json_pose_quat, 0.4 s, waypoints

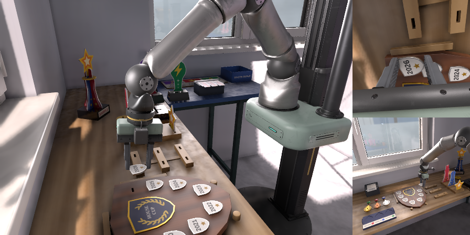R 640 206 65, 12 5 -99, -99 8 -11, 44. Camera 717 772 444, -28 -87 -40, -95 31 -1
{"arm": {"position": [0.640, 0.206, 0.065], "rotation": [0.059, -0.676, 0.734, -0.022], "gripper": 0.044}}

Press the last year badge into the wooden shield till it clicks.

{"arm": {"position": [0.647, 0.214, 0.063], "rotation": [0.060, -0.640, 0.766, -0.019], "gripper": 0.034}}
